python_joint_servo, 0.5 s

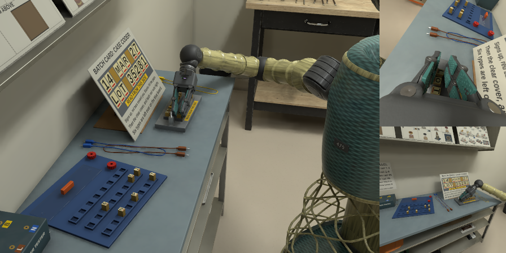R joints 141 118 57 128 107 67 -30, 517 -490 67, 57 56 -60, 70 -71 -1, 21. Torso joints 450. Base. Camera 1295 830 939, -45 -72 -52, -85 53 1
arm.servo_j([2.464, 2.057, 0.990, 2.227, 1.861, 1.172, -0.517])
arm.gripper.move(0.021)
torso.move(0.450)
base.move(0.000, 0.000, 0.000)

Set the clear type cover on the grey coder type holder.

arm.servo_j([2.466, 2.051, 0.998, 2.227, 1.866, 1.176, -0.509])
arm.gripper.move(0.023)
